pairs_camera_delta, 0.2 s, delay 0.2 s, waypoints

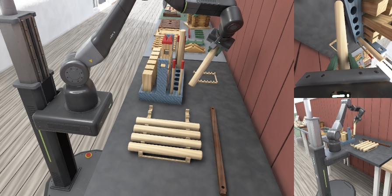R 333 -233 1038, -2 34 94, -81 -56 18, 33. Base. Camera 1454, 1 -83 -56

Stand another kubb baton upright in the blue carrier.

position x=-23 y=-31 z=+23 rotation rx=+5.4 ry=-1.8 rz=-7.5 grip=-33 | base forward=+0 left=+0 turn_left=+0.0
